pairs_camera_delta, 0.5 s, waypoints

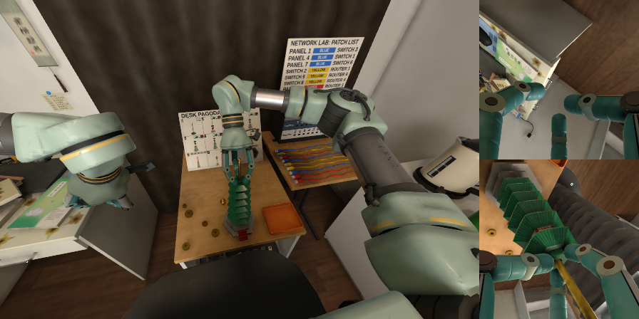R -1 56 475, 11 97 20, 18 18 -97, 15, tips 0 -15 133, 15 7 150, -15 7 149. L -325 92 386, -52 50 69, 78 60 16, 29, tips 0 14 133, 23 -13 147, -23 -13 147. Base. Camera 613, 0 -75 -66

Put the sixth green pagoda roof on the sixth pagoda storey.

R: position x=+0 y=+1 z=+1 grip=+9 thumb thumb_x=+0 thumb_y=+0 thumb_z=+0 index index_x=+7 index_y=+4 index_z=+0 middle middle_x=-6 middle_y=+4 middle_z=+0 | L: position x=+0 y=+0 z=+0 grip=-1 thumb thumb_x=+0 thumb_y=-1 thumb_z=+0 index index_x=+0 index_y=+0 index_z=+0 middle middle_x=+1 middle_y=+1 middle_z=+0 | base forward=+0 left=+0 turn_left=+0.0
